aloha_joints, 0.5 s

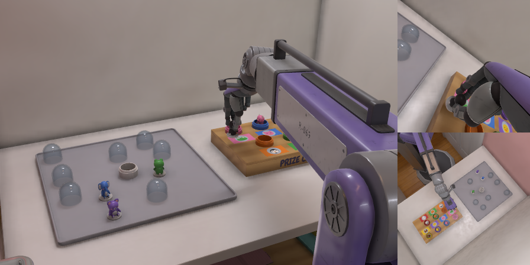R joints 52 87 125 7 -51 -12, 515 -542 111, 1 0 -100, 73 -68 0, 16, tips 15 29 122, 24 60 122, 6 59 123, -8 30 69, -17 31 61. Torso joints 641. Base. Camera 60 447 605, 44 -78 -43, -87 -49 0
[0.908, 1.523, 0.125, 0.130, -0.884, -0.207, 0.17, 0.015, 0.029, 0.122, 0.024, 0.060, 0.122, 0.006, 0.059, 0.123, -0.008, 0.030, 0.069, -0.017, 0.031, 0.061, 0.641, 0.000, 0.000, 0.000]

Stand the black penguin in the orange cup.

[1.024, 1.518, 0.130, 0.082, -0.882, -0.142, 0.01, 0.016, 0.036, 0.120, 0.023, 0.057, 0.121, 0.006, 0.054, 0.121, -0.009, 0.030, 0.068, -0.016, 0.031, 0.062, 0.641, 0.000, 0.000, 0.000]
